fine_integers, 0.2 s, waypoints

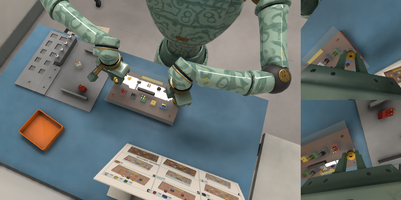R 460 -188 894, 0 0 -100, -19 -98 0, 26. L 475 60 895, 0 0 -100, 84 55 0, 26. Base. Camera 811 73 1671, -37 -13 -92, -31 95 -1
46017,-18818,89413,31249,-2922,-20,2558,47491,5968,89522,-14887,-27621,2,2560,0,0,0

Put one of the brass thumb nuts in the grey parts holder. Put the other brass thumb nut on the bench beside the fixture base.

45993,-18779,89645,31067,4542,-84,0,47562,5979,89754,-7913,-30444,-1,0,-8,-3,-2
